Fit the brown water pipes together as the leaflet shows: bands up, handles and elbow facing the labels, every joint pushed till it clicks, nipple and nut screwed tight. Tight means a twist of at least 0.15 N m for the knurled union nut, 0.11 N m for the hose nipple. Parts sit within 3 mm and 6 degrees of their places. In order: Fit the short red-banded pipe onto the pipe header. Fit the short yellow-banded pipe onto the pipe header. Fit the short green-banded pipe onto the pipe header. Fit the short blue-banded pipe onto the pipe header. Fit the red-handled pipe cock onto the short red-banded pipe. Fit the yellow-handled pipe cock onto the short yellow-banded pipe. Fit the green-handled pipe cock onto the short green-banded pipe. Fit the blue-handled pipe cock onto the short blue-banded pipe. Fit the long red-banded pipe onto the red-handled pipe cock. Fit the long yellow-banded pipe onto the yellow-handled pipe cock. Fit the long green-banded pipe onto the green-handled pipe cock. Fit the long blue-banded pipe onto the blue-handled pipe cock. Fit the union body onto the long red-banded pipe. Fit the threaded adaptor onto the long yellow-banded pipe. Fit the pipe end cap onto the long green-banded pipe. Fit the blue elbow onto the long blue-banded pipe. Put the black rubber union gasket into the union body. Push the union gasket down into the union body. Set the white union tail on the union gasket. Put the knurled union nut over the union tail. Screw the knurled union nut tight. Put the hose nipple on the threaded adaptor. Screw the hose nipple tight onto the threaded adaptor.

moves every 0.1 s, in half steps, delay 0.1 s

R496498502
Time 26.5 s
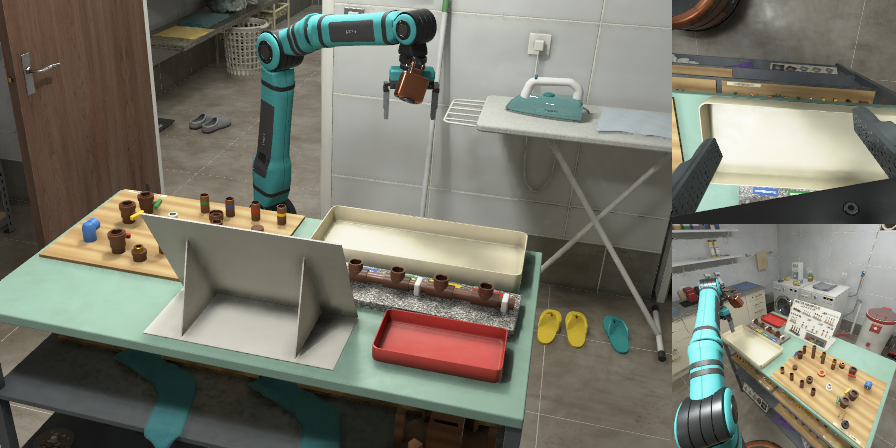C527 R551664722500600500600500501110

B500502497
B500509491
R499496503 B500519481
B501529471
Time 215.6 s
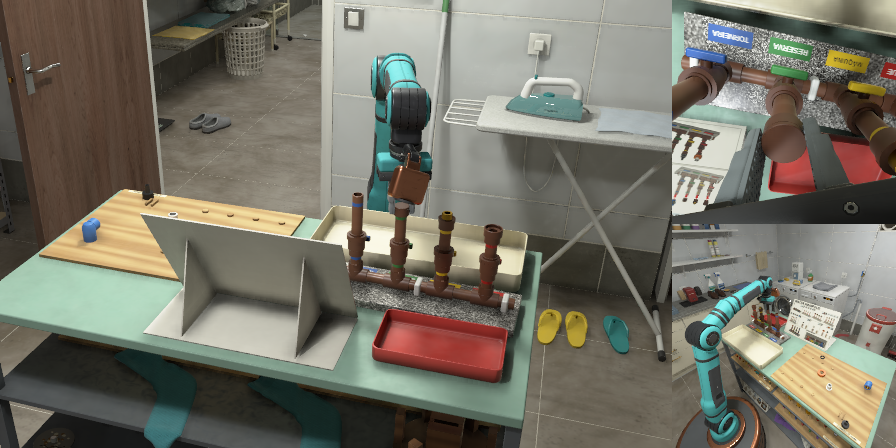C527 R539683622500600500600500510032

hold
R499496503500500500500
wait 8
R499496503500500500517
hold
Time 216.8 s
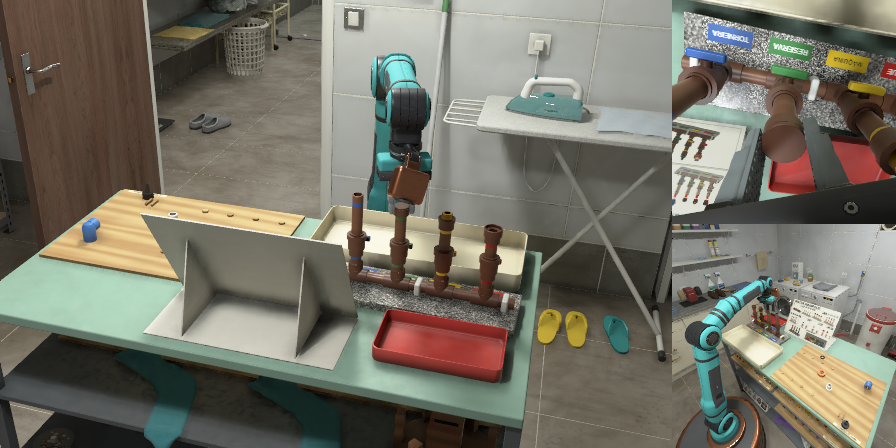C527 R539683622500600500600500510034

hold
R502498504
R502488504
R500466504
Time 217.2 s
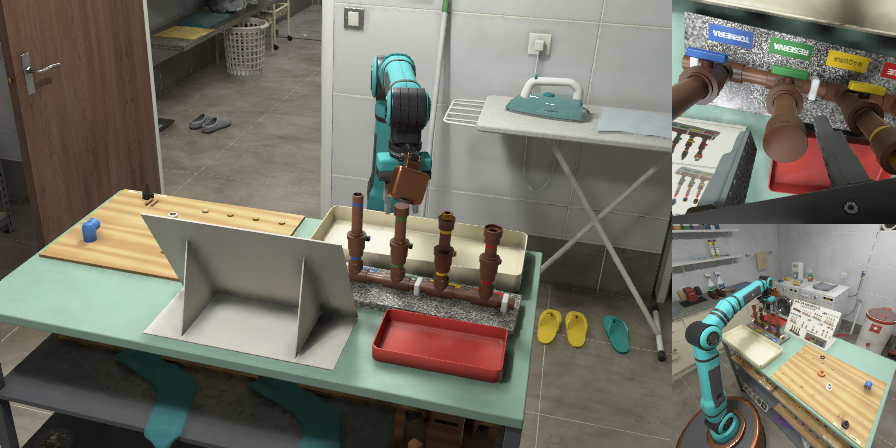C527 R538683622500600500600500510049

R487444509
R456428519500504500500
R421430530500506500500
R385448540500508500500
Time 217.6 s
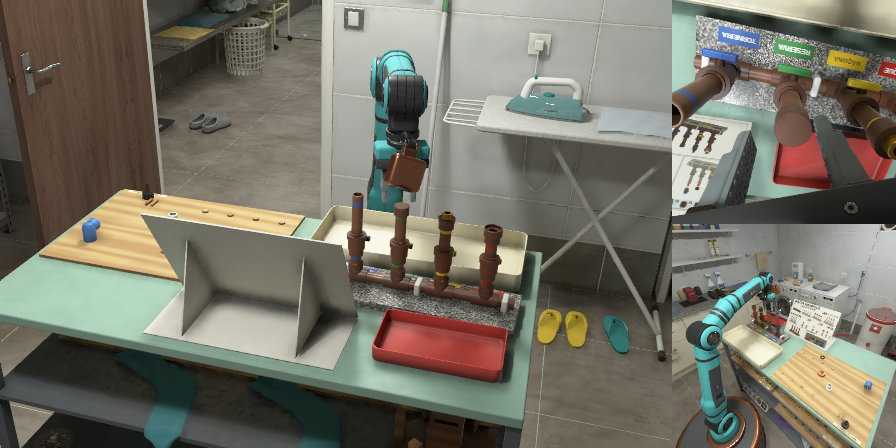C527 R533674624500600500600500508049

R366470545500508500500
R356486548500508500500
R354496549500508500500
R353502552501508502500
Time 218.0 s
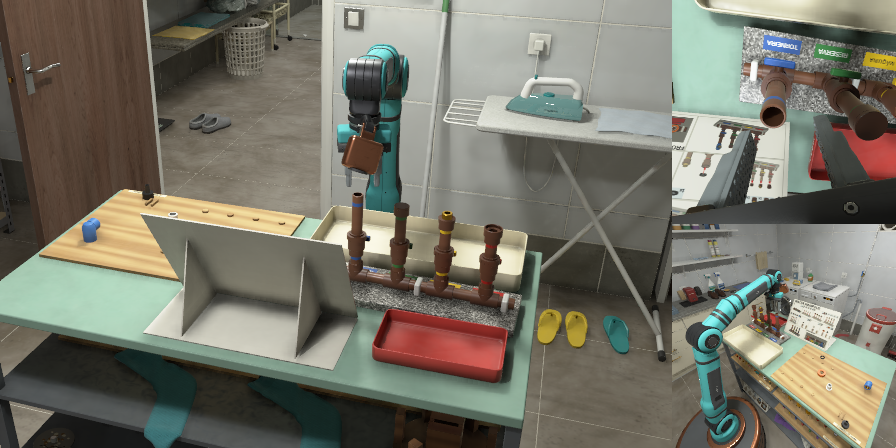C527 R512670631501600500600499504049

R353508552501508502503
R353514552501508502500
R352520550499508503500
R352524550499508503500
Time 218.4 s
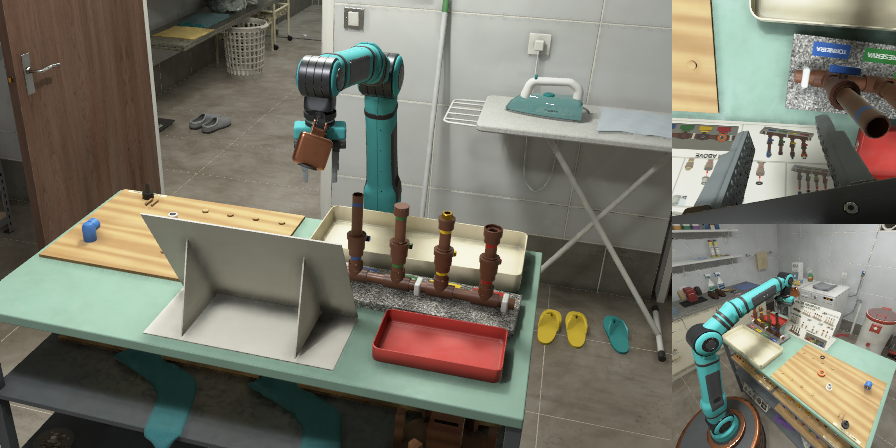C527 R488672638501600500600499499052

R354530549499508503500
R354536549501508502500
R356540548501508502500
R356544548501508502500
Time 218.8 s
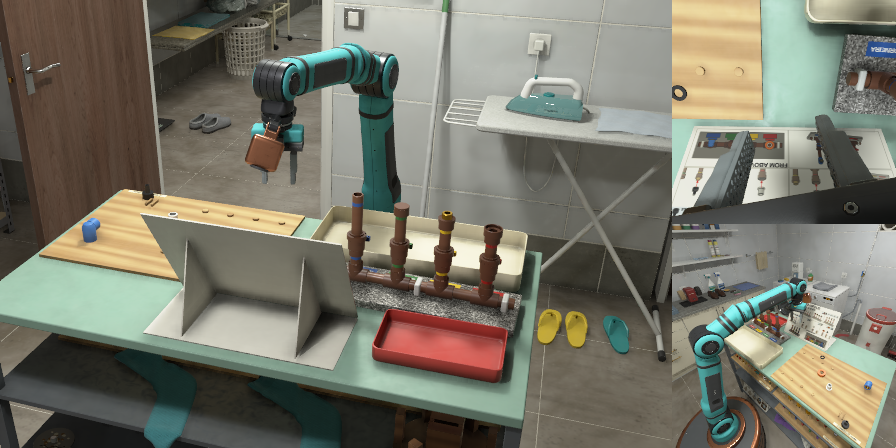C527 R465678645501600500600499495052

R359546549501508502500
R360550548
R360552546500506500500
R360552546500506500500
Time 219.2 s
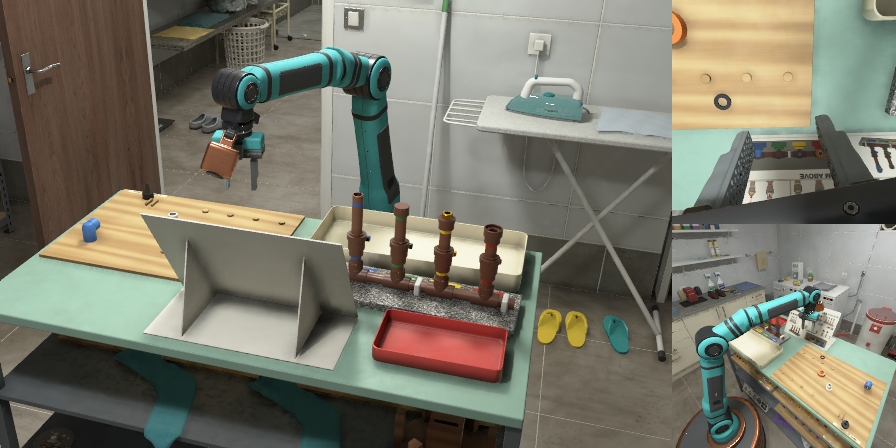C527 R443686653501600500600499491052

R360552548498508501500
R360550548499508503500
R360548548501508502500
R360546546501508502500
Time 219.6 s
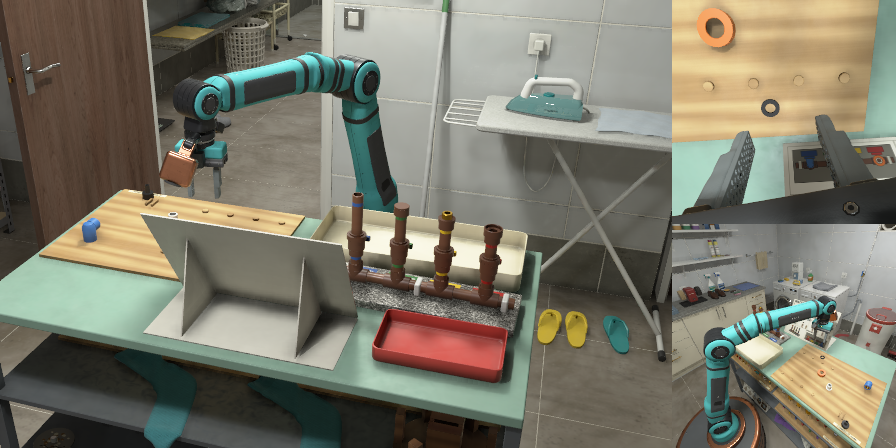C527 R420694660501600499599499487052

R358546547501508502500
R358544547501508502500
R358540547501508502500
R358540547501508502500
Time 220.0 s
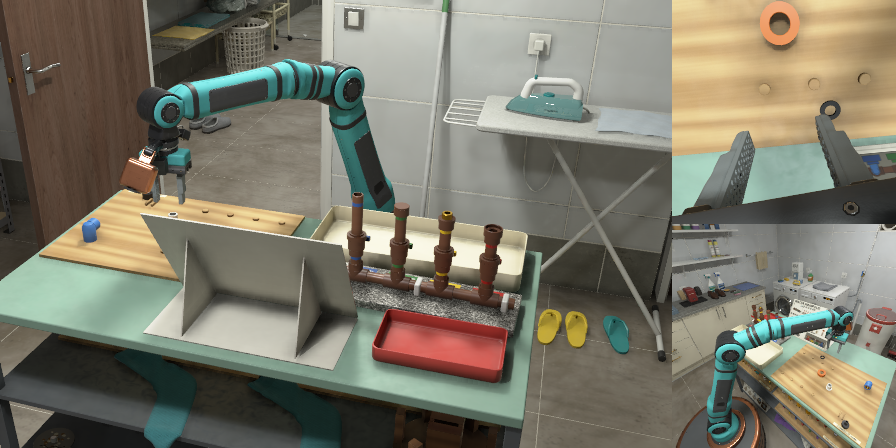C527 R398701667501600500598499482052

R358536547501508502500
R358534547501508502500
R358532547501508502500
R358532547501508502500
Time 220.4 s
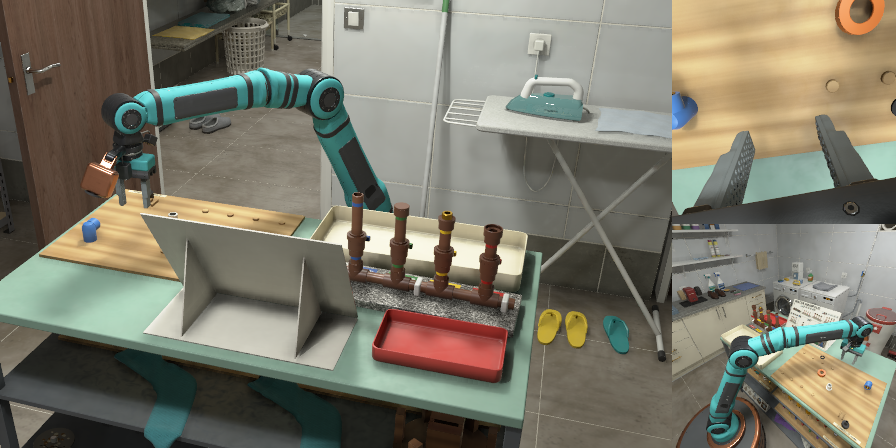C527 R375707674501600500597499478052

R360534546498508501500
R366538545498506501500
R385542540500506500500
R417542527501506502500
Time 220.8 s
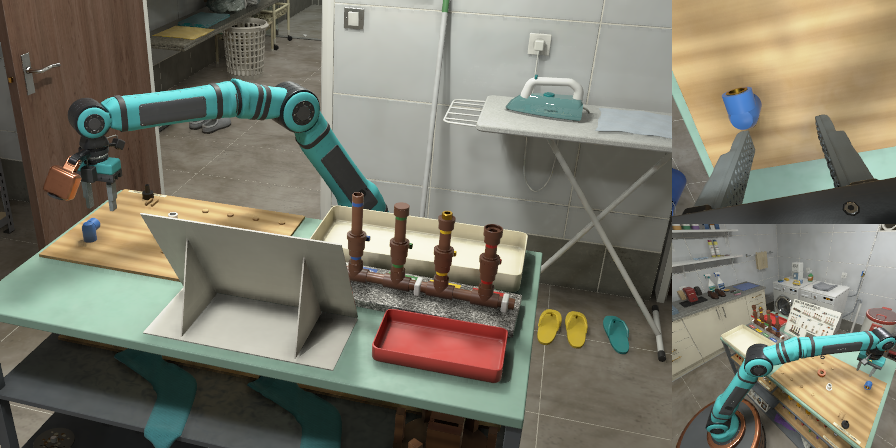C527 R352713681501600499597499474052

R450536517
hold
hold
hold
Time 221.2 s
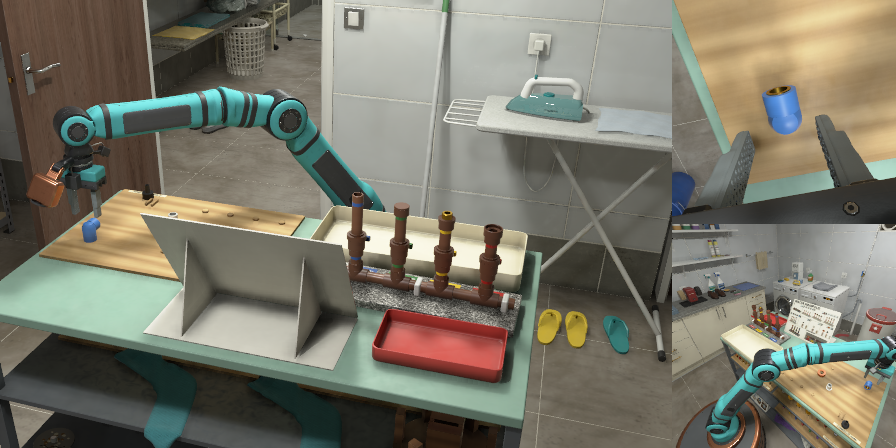C527 R346718683500600500596500472052

hold
R502498499
hold
hold
R504498495
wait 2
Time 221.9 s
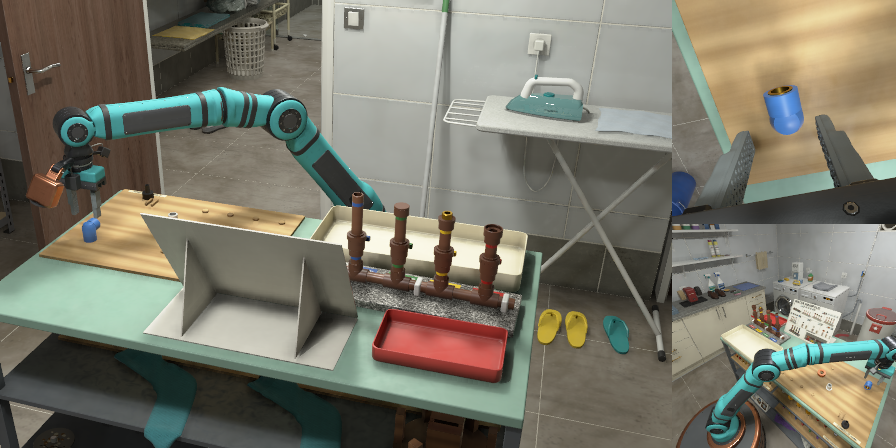C527 R346718683500600500596500472052

hold
R503498501
R504512500
R504530500500502500500
R504550498
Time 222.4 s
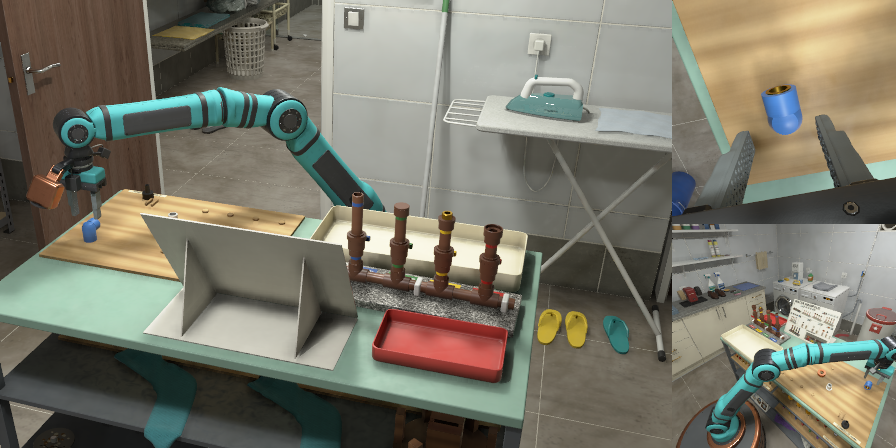C527 R346720683500600500596500472052

R504560498
R504560498
R504552500
R503532501
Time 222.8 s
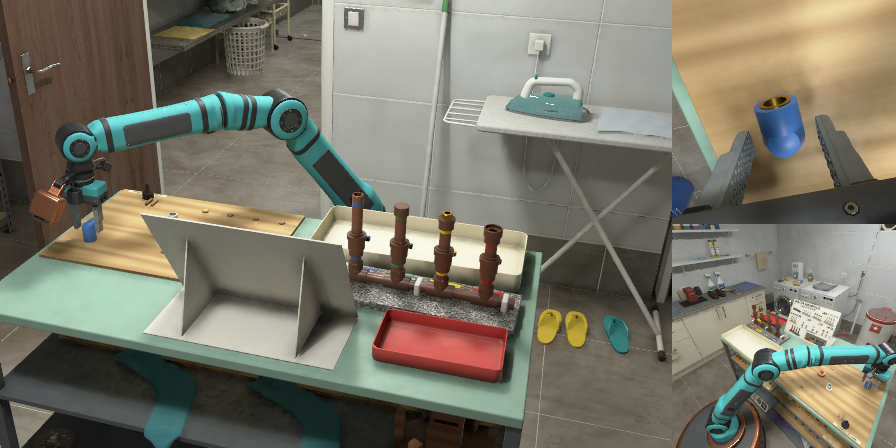C527 R346730682500600500596500471052

R503516501
hold
R503498501500500500460
R503496501500500500460
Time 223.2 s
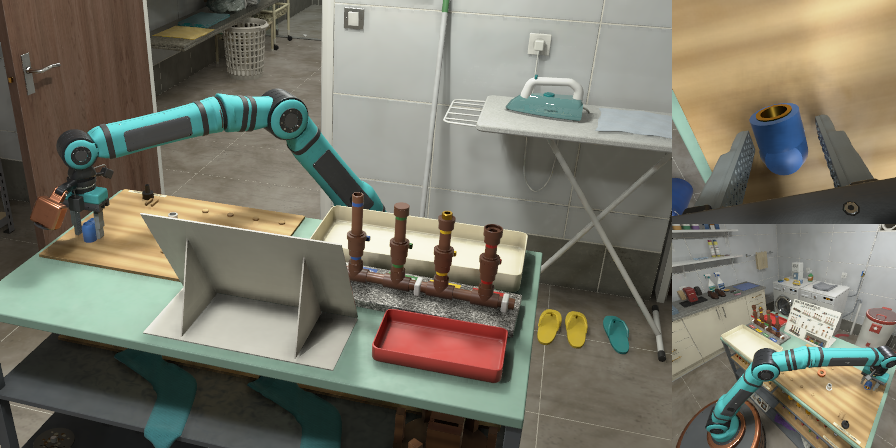C527 R346732682500600500596500471051

R503496501500500500460
R502496499500500500467
R502494499
R504478500
R510460497
